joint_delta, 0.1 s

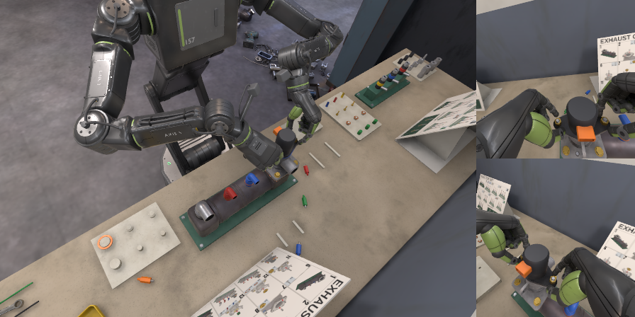R joints 67 38 -63 103 66 -62 51, 522 -43 210, -14 42 -90, 95 30 -1, 11, tips 15 28 124, 15 65 126, 7 43 74, -10 40 66, -21 39 59. L joints 66 33 -65 116 36 -88 100, 519 57 212, 16 -40 -90, -93 -36 0, 12, tips 16 -28 124, 15 -66 125, 7 -43 75, -10 -40 66, -22 -39 59. Torso joints 444. Base. Camera 769 -378 821, -40 35 -85, 58 81 6

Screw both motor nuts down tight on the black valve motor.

R491486489576326412766499t500500500i500499500m500500500l500500499 L496550518470605643314499t500499500i500500500m500500500r500500499l500500499 B500500500
